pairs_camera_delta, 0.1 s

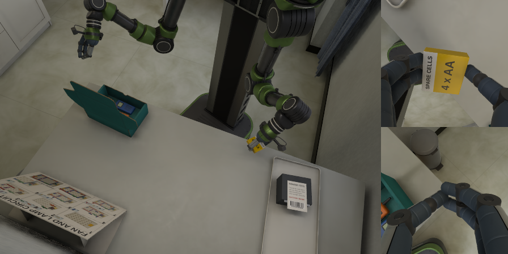R -484 -321 1216, -54 63 56, -48 -78 41, 0, tips 0 -4 144, 12 4 146, -12 4 146. L 273 72 1096, -13 45 88, -85 41 -33, 50, tips 0 33 145, 12 -33 146, -12 -34 146. Base. Camera 1904, 4 -49 -87

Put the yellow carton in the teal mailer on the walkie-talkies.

R: position x=+0 y=+0 z=+0 thumb thumb_x=+0 thumb_y=+0 thumb_z=+0 index index_x=+0 index_y=-1 index_z=-1 middle middle_x=+0 middle_y=-1 middle_z=-1 | L: position x=-85 y=-28 z=+13 rotation rx=+0.9 ry=+7.0 rz=+16.3 grip=-15 thumb thumb_x=+0 thumb_y=-7 thumb_z=-1 index index_x=+0 index_y=+5 index_z=-1 middle middle_x=+0 middle_y=+6 middle_z=-1 | base forward=+0 left=+0 turn_left=+0.0
